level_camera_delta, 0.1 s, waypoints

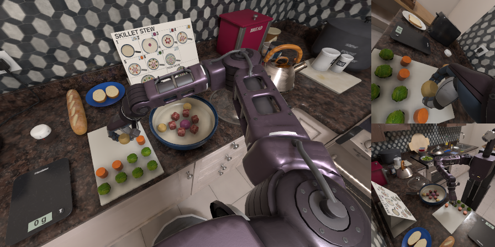R -214 438 280, 0 100 0, -100 0 5, 34, tips 13 16 104, 20 63 105, 6 62 105, -8 34 50, -18 33 45. Base. Camera 541, 0 79 62, 100 0 0

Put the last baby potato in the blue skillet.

R603500526500480499485t501509499i500496499m500496499r500500499l500501498 B500500500
